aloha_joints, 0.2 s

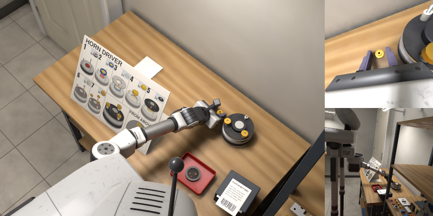R joints -93 81 110 95 116 21 -17, 769 360 823, 78 1 -62, 1 -100 -1, 38. Torso joints 673. Base. Camera 97 -155 2195, 31 42 -85, 79 -62 -1
[-1.629, 1.405, 1.913, 1.660, 2.027, 0.361, -0.291, 0.34, 0.673, 0.000, 0.000, 0.000]

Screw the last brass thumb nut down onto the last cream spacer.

[-1.624, 1.400, 1.924, 1.648, 2.016, 0.346, -0.273, 0.34, 0.673, 0.000, 0.000, 0.000]
